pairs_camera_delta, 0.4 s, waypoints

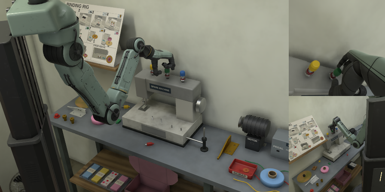R 109 -126 1899, 27 78 56, 81 -50 31, 31, tips 22 26 129, 19 101 148, 8 52 90, -13 48 80. Base. Camera 1205, -9 -85 -52

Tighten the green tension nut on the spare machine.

position x=+12 y=+0 z=+5 rotation rx=-6.4 ry=-27.4 rz=-11.7 grip=-3 thumb thumb_x=+0 thumb_y=-1 thumb_z=+0 index index_x=+2 index_y=-9 index_z=-14 middle middle_x=+0 middle_y=+1 middle_z=+0 ring ring_x=+0 ring_y=+0 ring_z=+0 | base forward=+0 left=+0 turn_left=+0.0
